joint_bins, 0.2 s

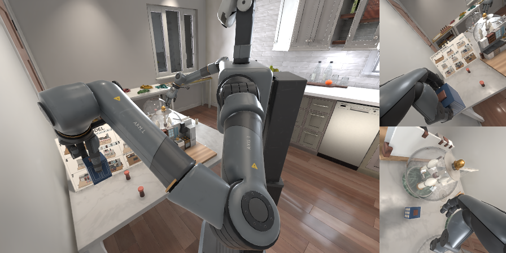R joints 15 96 -39 76 -46 45 72, 534 -542 1107, 32 -36 -88, 42 89 -21, 66, tips 17 5 124, 27 88 125, 6 89 125, -13 41 67. L joints -6 66 29 126 87 -84 -9, 462 381 1245, 2 1 -100, -83 56 -1, 44, tips 17 -15 124, 26 -76 124, 6 -76 125, -14 -43 56. Torso joints 835. Base. Camera 114 673 1524, 19 -87 -45, -98 -19 -5

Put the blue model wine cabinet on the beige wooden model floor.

150 117 95 114 145 118 171 177 128 128 128 128 128 128 128 128 128 128 128 128 129 129 129 128 129 127 128 79 128 128 128 128 128 128 128 128 128 128 128 128 126 128 128 128
